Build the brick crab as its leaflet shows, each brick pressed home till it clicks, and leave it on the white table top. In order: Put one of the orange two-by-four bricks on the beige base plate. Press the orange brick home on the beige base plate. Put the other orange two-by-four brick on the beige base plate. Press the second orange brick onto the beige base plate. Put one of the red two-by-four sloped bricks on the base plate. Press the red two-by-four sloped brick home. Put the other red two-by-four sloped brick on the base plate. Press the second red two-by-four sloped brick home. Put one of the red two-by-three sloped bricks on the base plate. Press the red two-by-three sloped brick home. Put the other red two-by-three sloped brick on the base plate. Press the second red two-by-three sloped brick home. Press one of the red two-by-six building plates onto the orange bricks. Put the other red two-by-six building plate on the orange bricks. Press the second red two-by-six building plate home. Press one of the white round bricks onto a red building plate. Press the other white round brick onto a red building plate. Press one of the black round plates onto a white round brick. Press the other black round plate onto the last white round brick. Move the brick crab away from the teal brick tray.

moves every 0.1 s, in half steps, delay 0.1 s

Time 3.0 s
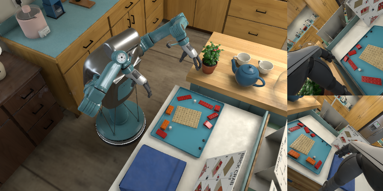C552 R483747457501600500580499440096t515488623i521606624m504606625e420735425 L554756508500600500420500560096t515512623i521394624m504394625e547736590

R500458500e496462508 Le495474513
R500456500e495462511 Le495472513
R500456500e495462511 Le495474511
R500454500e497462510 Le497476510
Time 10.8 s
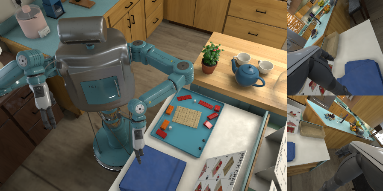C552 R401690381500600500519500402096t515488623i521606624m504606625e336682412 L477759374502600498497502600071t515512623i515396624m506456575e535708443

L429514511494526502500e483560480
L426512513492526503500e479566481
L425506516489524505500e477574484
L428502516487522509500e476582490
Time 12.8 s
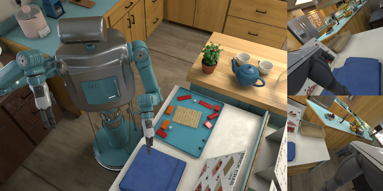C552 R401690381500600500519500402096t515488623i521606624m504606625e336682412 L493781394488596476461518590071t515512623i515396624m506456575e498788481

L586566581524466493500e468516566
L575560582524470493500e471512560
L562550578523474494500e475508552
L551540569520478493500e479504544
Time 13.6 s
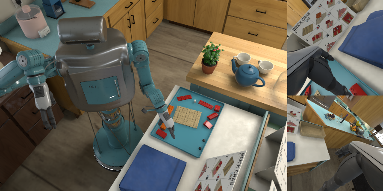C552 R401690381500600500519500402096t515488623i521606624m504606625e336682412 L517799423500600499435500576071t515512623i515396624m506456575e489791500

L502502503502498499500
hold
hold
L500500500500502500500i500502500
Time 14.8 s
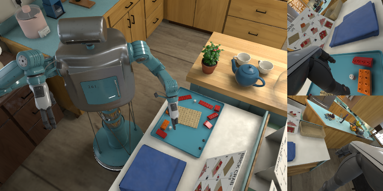C552 R401690381500600500519500402096t515488623i521606624m504606625e336682412 L525805446500600500490500599054t515500624i515407627m506456575e507775537

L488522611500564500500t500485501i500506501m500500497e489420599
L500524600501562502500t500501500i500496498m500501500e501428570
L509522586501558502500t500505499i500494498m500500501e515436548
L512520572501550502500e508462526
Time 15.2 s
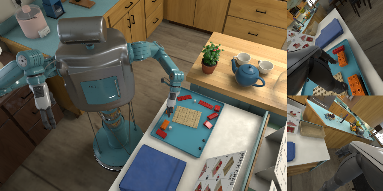C552 R401690381500600500519500402096t515488623i521606624m504606625e336682412 L525809468500600500534500594049t515497625i515409628m506457574e506760554

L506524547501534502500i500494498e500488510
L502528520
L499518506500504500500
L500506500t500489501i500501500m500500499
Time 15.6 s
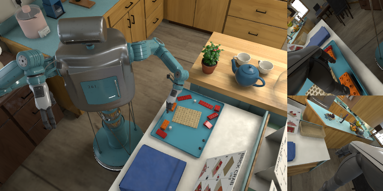C552 R401690381500600500519500402096t515488623i521606624m504606625e336682412 L526814474500600500548500588053t515500624i515407627m506456574e506758555

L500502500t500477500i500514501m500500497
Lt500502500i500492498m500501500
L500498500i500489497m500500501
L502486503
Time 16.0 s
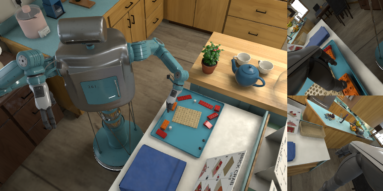C552 R401690381500600500519500402096t515488623i521606624m504606625e336682412 L526814474500600500548500588047t515494625i516409628m506457574e506758555

L507478510i500494498
L520484528i500495498e483504504
L527498542e475508503
L520514532t500495500e481508501
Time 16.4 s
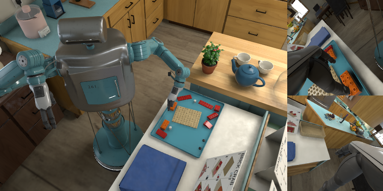C552 R401690381500600500519500402096t515488623i521606624m504606625e337682412 L530811480500600500548500588053t515500624i516407627m506456574e503758556

L510522515t500483500i500508501m500500498
L502516503t501472499i501521501m500500497
L500506500t500506500i500490498m500500501
Li499484497
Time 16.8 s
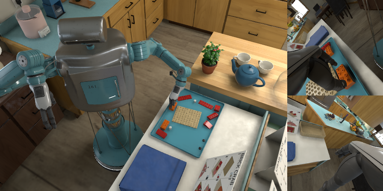C552 R401690381500600500519500402096t515488623i521606624m504606625e337682412 L531814481500600500548500588028t516482625i516421629m506456572e502759556

Lt499519500i499487497m500500502
L500502500t500507499i500498498
L503514498
L505528497i500499499
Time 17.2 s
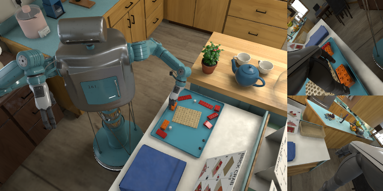C552 R401690381500600500519500402096t515488623i521606624m504606625e337682412 L531816481500600500548500588053t516499624i515407626m506456574e502759556

L503532498
L500528500
L501516502
hold
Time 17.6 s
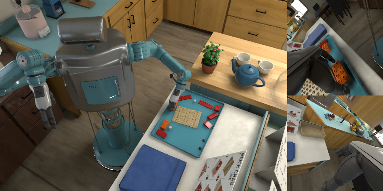C552 R401690381500600500519500402096t515488623i521606624m504606625e337682412 L531821481500600500548500588053t516500624i515407625m506456574e502761554

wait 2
L498500501t500494500i500506500
hold
Li500506500
Lt500495500i500506500
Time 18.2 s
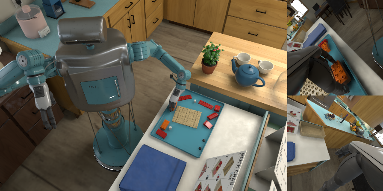C552 R401690381500600500519500402096t515488623i521606624m504606625e337682412 L531821481500600500548500588046t516495624i515412625m506456574e501761554

Lt500495500i500506500
Li500506500
Lt500498500i500503500
Lt500492500i500508500m500500498
Lt500485499i501514499m500500497
Lt500483499i501516499m500500497
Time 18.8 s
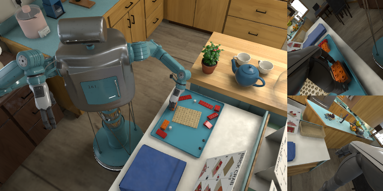C552 R401690381500600500519500402096t515488623i521606624m504606625e337682412 L531821481500600500548500588040t515492624i515417625m506456573e501761554

Lt501482498i502517498m500500497
Li501517498m500500497
Lm500500497
Lt501483499m500500497
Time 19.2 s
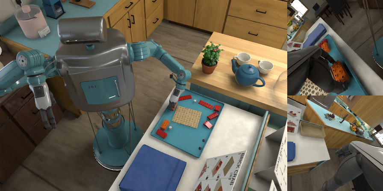C552 R401690381500600500519500402096t515488623i521606624m504606625e337682412 L531821481500600500548500588039t515490624i515418625m506456569e502761554

hold
L500492500m500500497
L502474499
L505468494500490500500m500500497
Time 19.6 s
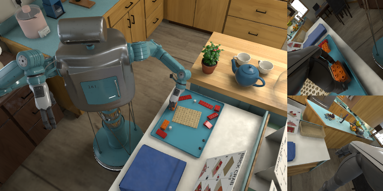C552 R401690381500600500519500402096t515488623i521606624m504606625e337682412 L531819481500600500548500588039t515491624i515418625m506456566e502761555

L514474488500474500500
L519484482500460500500
L526492477500448500500m500499499
L528496473500442500500
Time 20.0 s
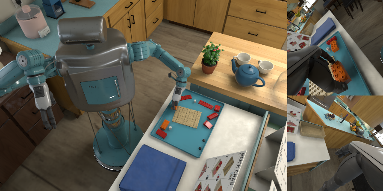C552 R401690381500600500519500402096t515488623i521606624m504606625e337682412 L535815478500600500523500597039t515491624i515418625m506456563e499762554

L529498472500440500500e465536478
L529500472500440500500e475528481
L529500472500440500500e485518486
L529498472500440500500e494516487
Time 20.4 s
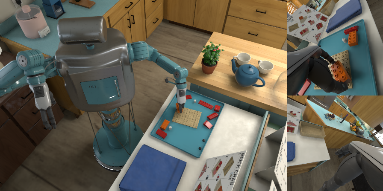C552 R401690381500600500519500402096t515488623i521606624m504606625e336682412 L542815472499600500479499598039t515491624i515418625m506455563e494768551

L529498472499440498500e496520481
L528500473499440498500e505518479
L528498473500440500500e505526469
L529498472500440500500e507534458
